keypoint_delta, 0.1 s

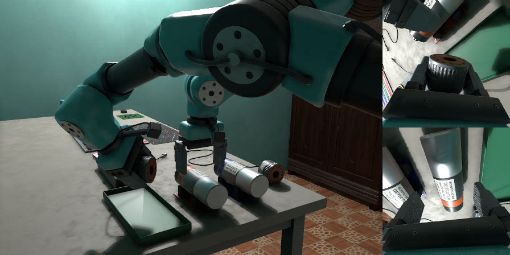R 21 263 749, -3 100 3, -88 -1 -48, 94. L -112 259 692, 50 76 41, -24 58 -78, 57. Camera 359, 0 23 97, 100 0 0

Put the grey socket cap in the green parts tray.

R524472525503500496503500496 L506500513492502478489530473
